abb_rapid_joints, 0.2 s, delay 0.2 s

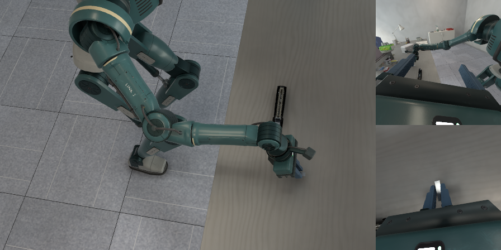R joints 53 40 -35 59 -129 71 2, 644 -426 43, 44 0 -90, 1 -100 1, 12. L joints 48 32 -22 96 127 -80 111, 441 82 333, -21 -98 -7, -93 22 -31, 110. Torso joints 313. Camera 568 -1013 1270, -19 48 -85, 97 20 -10
T_ROB_R: MoveAbsJ [52.7,40.5,-35.1,59.0,-129.5,71.3,1.9], vmax, fine, tool0;
T_ROB_R: g_MoveTo 12.3;
T_ROB_L: MoveAbsJ [48.1,32.0,-22.2,95.9,127.2,-79.9,111.4], vmax, fine, tool0;
T_ROB_L: g_MoveTo 110.0;
Set_torso [313.4];

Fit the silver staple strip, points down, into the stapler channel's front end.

T_ROB_R: MoveAbsJ [53.9,37.7,-37.8,71.2,-143.9,86.9,41.5], vmax, fine, tool0;
T_ROB_R: g_MoveTo 9.4;
